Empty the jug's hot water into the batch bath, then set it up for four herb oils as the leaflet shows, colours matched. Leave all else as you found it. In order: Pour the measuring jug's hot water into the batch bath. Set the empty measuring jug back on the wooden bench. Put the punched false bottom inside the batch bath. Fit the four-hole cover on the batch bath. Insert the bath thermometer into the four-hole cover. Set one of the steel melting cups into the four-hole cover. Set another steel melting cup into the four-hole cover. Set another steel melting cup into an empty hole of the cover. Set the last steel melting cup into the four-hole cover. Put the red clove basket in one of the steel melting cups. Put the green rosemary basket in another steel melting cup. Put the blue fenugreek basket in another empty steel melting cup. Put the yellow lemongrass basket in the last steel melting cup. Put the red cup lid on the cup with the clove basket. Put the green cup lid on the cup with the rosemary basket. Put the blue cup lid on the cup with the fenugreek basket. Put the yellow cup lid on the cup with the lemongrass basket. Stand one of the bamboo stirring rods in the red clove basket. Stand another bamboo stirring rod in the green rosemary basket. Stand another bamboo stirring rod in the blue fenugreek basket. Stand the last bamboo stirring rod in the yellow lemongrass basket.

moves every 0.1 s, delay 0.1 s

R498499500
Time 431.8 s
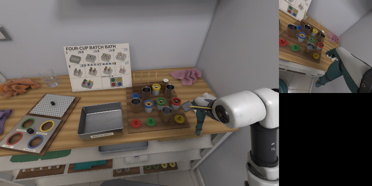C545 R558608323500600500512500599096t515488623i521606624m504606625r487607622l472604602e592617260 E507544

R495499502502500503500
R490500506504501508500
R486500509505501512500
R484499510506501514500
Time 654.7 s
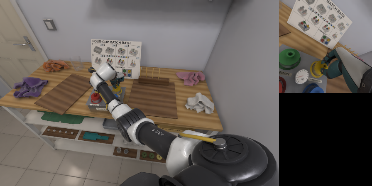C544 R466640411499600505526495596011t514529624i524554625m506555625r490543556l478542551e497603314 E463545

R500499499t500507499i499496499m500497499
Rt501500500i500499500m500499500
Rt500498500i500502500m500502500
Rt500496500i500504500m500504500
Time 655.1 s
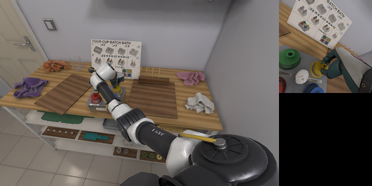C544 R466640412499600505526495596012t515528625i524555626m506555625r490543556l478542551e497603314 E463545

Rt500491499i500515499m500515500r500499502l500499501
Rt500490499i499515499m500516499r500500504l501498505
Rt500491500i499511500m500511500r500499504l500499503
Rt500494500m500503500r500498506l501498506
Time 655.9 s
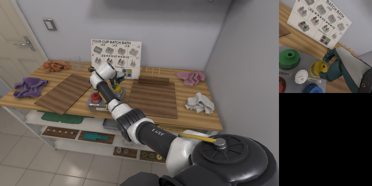C544 R466638411499600505526495596038t515518624i523571626m506570625r490541564l479539558e497603314 E463545

R499477499
R500487498
R500495498t500501500
hold
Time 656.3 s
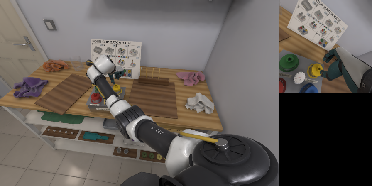C544 R466629412499600505526495596033t515522624i523570625m506570625r490541566l478539559e496601316 E463545

hold
Rt500499500i500502500m500499500
Rt500492502i499511502m499492496
Rt500479502i496520502m499477477
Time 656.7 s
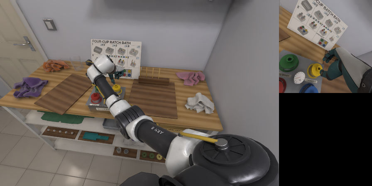C544 R466629411499600505526495596032t515523624i523570625m506570625r490541566l478539559e496601316 E463545

Rt501474500i494528499m499476462
Rt501473497i495524497m502484461
Ri495516496m502494475
Rm500499487
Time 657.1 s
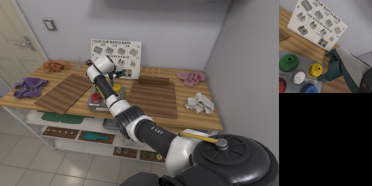C544 R466629411499600505526495596059t515497625i518599626m506545589r490541566l478539559e496601316 E463545

Rm500500493
hold
Rm500500498 B501499504
B505497516
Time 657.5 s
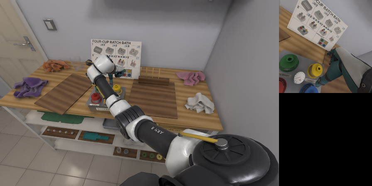C544 R466629411499600505526495596072t516488623i515606623m506544575r490541566l478539559e496601316 E463545

B511493534
B517490550
B521487560
B522487564
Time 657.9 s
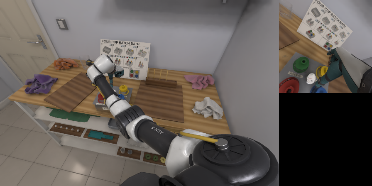C544 R466629412499600505526495596072t516488623i515606623m506544574r490541566l478539559e496601317 E463545

B520488559
B516491545
B510494528
hold
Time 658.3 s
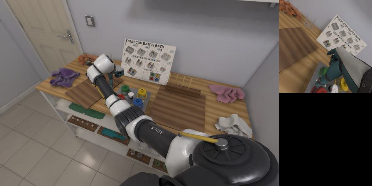C545 R466630411499600505526496596072t516488623i515606623m506544574r490541566l478539559e496601314 E463545

hold
hold
hold
hold
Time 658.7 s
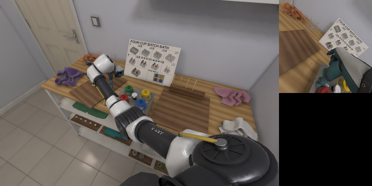C544 R466629411499600505526495596072t516488623i515606623m506544574r490541566l478539559e496601316 E463545

hold
hold
hold
hold
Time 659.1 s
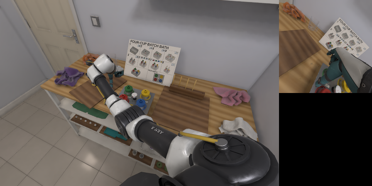C544 R466629412499600505526496596072t516488623i515606623m506544574r490541566l478539559e496601315 E463545

hold
hold
hold
hold
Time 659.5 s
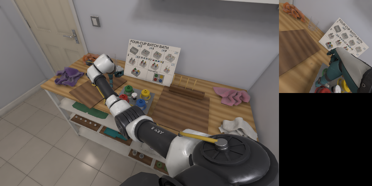C544 R466629411499600505526495596072t516488623i515606623m506544574r490541566l478539559e496601316 E463545

R513495501t499509501i500484502
R528492504t499512501i500482502
R544493507t500515501i500484501
R553496509499500500500t500512500i500489500
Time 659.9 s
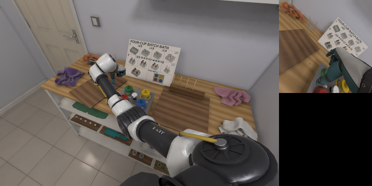C544 R471628412499600505526495596058t515495624i515593625m506544574r490541566l478539559e500602316 E463545

R558498510t500513500i500488500
R558498510499500500500t500513500i500488500
R557498509t500512500i500488500
R557497509499500499500t500511500i500488500
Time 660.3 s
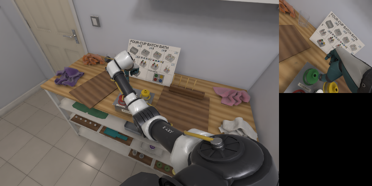C544 R494628417499600504526497596033t515513624i515577625m506544574r490541566l478539559e518608321 E463545

R557497510t500509500i500489500
R558498510t500509500i500494500
R558498510499501500500i500498500
R558497509t500503499i500494498m500500499r500500499
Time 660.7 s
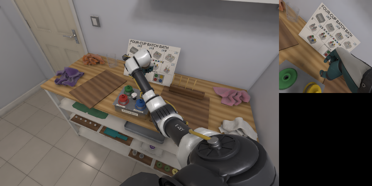C544 R514628421500600503526497596017t515523624i515566626m506544574r490541566l478539559e531608323 E463545

R557497509499500500500t500503500i500499500m500499500r500499500
R557497509t500503499i500496499m500500499
R557498510t501508498i501493498m500500498r500500498l501500498
R557498510499501499500t500501500i500499500m500501500r500501500l501500500
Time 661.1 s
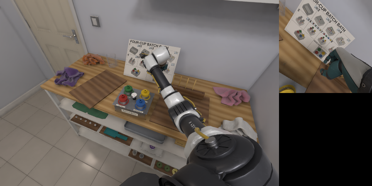C544 R537627425499600501526499596011t515527624i515563625m506543574r490540566l478539559e549604326 E463545

R552498509t500504499i500496499m500500499r500501499l500500499
R544497507t499498501i499503501m500500502r500500501l500500501
R534497504500500500500t500504499i500497499m500500499r500500499l500500499
R525497503t499498501i499505501m500500501r500500501l500500501
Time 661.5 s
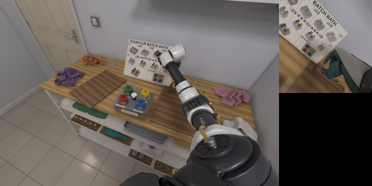C544 R557627429500600500527500596005t515531623i516559624m506544573r490541565l479539558e560598327 E463545

R514498501t500499501m500500501
hold
hold
hold
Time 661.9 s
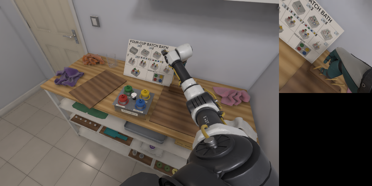C544 R564627431500600500527500596009t515530624i515563625m506544574r490540566l478539559e563595327 E463545

hold
hold
hold
hold
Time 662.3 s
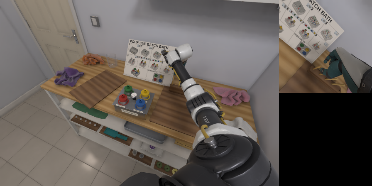C544 R564627431500600500527500596009t515530624i515564625m506544574r490541566l478539559e563595327 E463545

hold
R499497498
hold
hold
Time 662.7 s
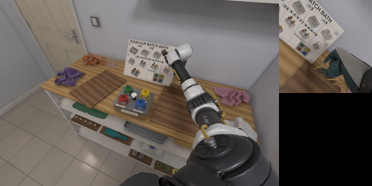C544 R564627431500600500527500596009t515530624i515564625m506544574r490541566l478539559e563595327 E463545

R499498498
hold
hold
R500507499t500503500i500498500
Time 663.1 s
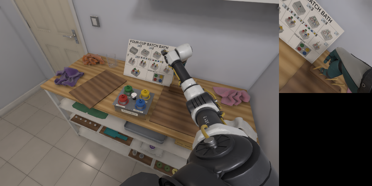C544 R564627430500600500527500596009t515530624i515564625m506544574r490541566l478539559e563595327 E463545

R501515499t501506499i501496499m500500497r500500498l501500498
R501521499t500502500i500499500m500500499r500499500l501500500
R501519499t500505499i500496499m500500498r500500498l500500499
R500512499t499500500i500501500m500500501r500500501l500500501
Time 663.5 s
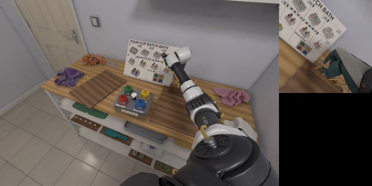C544 R564632431500600500527500596004t516534624i516561625m506544573r490540565l479539558e562597327 E463545

Rt500504499i500497499m500500499r500501499l500500499
Rt500498501i500503501m500500502r500500501l500500501
Rt500502500i500499500m499500500l501500500
Rt500502501i500500501m500500502l500500501
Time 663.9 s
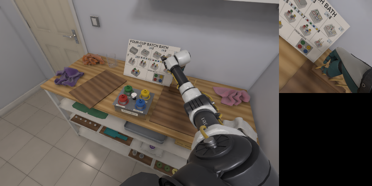C544 R564636431500600500527500596001t515536624i516560624m507544573r490541565l479539558e561598327 E463545

Rt500504500i500497500m500500501
Rt500504501i500498501
Rt500504500i500496500
Rt500505500i501496500
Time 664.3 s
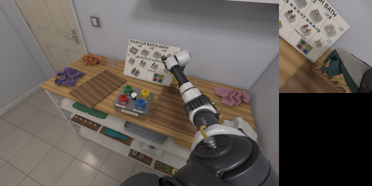C544 R564636431500600500527500596000t515538624i516559625m506543574r490540566l479539559e561598327 E463545

Rt500504499i500497499
Rt500507498i501494498m500500498r500500498l500500498
R500496498m500500497r500500497
R500483498t501508498i501493498l501500497
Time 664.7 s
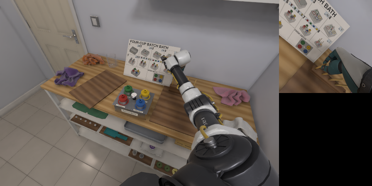C544 R564636431500600500527500596000t515540625i516558626m506544574r490540565l478539559e561598327 E463545

R500468498m500500497r500500497
R499452498m500500497r500500497l501501498
R496446496
R486446492m500500497r499501498l500501498
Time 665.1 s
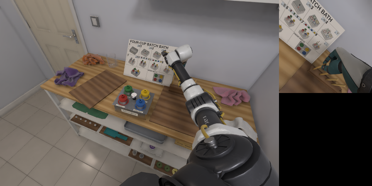C544 R564626431500600500527500596000t515540625i516558626m506544570r490540562l479539556e563595328 E463545

R474455485
R461469479
R453482475
R448490473
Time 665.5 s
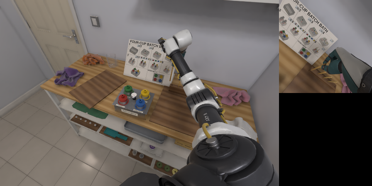C544 R553608425500600500527500596000t515540625i516558626m507544568r490541560l479540554e560594329 E463545

R448491472
R449491472
R449491472
R448491473
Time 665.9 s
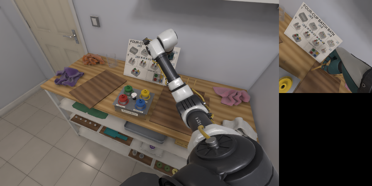C544 R536606416500600501527499596000t515540625i516558626m507544568r490541560l479540554e552600328 E463545

R448491473
R448490473
R449490472
R449490472
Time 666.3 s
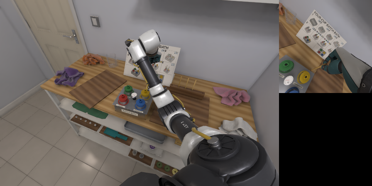C544 R516603406500600500527500596000t515540625i516558626m507544568r490541560l479540554e533605325 E463545

R449491472
R449491473
R450491474
R454492476
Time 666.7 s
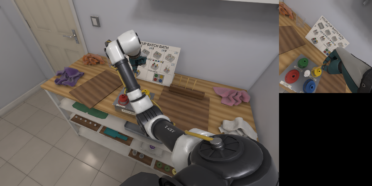C544 R496600396500600500527500596000t515540625i516558626m507544568r490541560l479540554e512607320 E463545

R462495479
R474502485
R485508490
R494507495
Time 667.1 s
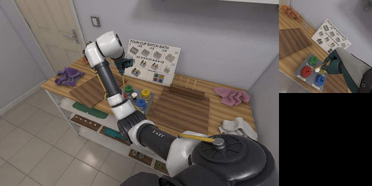C544 R480599388500600500527500596000t515540625i516558626m507544568r490541560l479540554e497606312 E463545

R498503498
hold
hold
hold
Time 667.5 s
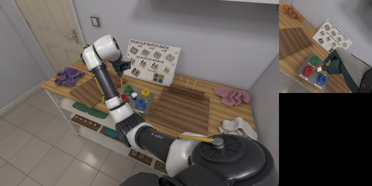C544 R479601388500600500527500596000t515540625i516558626m507544568r490541560l479540554e497606311 E463545

hold
R500498498
hold
hold
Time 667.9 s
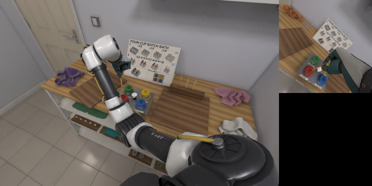C544 R479601388500600500527500596000t515540625i516558626m507544568r490541560l479540554e497606311 E463545

hold
R501503498501500501500
R502508497502500502500
R502511497
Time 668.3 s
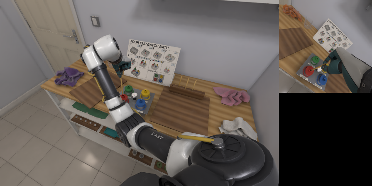C544 R479601388499600500527500596000t515540625i516558626m507544568r490541560l479540554e497607311 E463545

R502512498
R501517499
R500523499
R499529498
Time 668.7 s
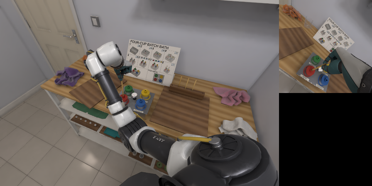C544 R480607387498600502527499596000t515540625i516558626m507544568r490541560l479540554e500611308 E463545

R499531498
R500531498
R500531498
R500531498
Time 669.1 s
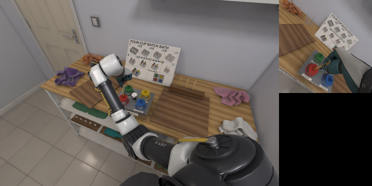C544 R480619387498600501527499596000t515540625i516558626m507544568r490541560l479540554e503616303 E463545

R500530499
R500523499
R500516499
R500508498
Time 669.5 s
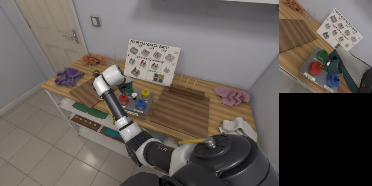C544 R480631387498600501527499596000t515540625i516558626m507544568r490541560l479540554e506620299 E463545

R500502498
hold
hold
Rt501503499i501497499
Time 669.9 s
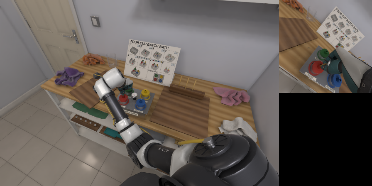C544 R480633387498600502527499596000t515540625i516558626m507544568r490541560l479540554e507621299 E463545

Rt501500500i500499500
Rt500498500i500502500
Rt500496500i499504500
Rt499489499i499509499m500500502r500500502l500500501
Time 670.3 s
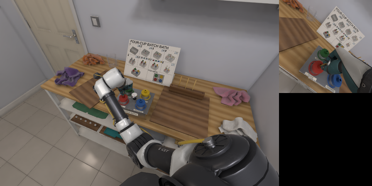C544 R480634387498600501527499596000t515539625i516559626m507544567r490541560l479540554e507621299 E463545

Rt500490499i499507499m500499503l500500502
Rt500493500i500502500m500500505
Rt500498500m500499503r500500502l500500502
R500490499i500497500m500500502r500500502
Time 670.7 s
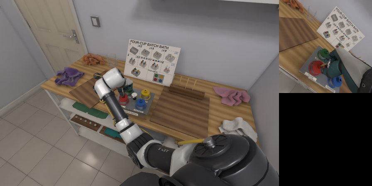C544 R480634387498600502527499596011t515529624i515567625m507543570r490541561l478540556e507621299 E463545

R502476500i500498500m500500502r500500502l500500502
R513472505500501500500r500500502
R532481512500503500500r500500502
R548492518500504500500r500500502
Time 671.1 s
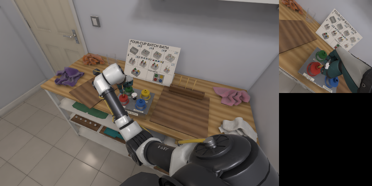C544 R482627388498600502527499596009t515529625i515564625m507543573r490541564l478540558e507619301 E463545

R555497520499504500500l501499501
R555497521500504500500
R554497520500504499500
R554496520500504499500l500499501
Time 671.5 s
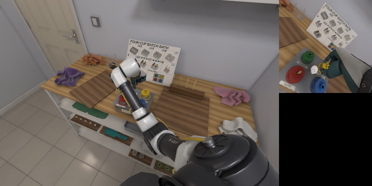C544 R501626396498600501532500595009t515529625i515564626m507543574r490541566l479540559e524619310 E463545

R553496520500504499500
R553496520500505500500
R554496521500505500500
R555497521500504500500
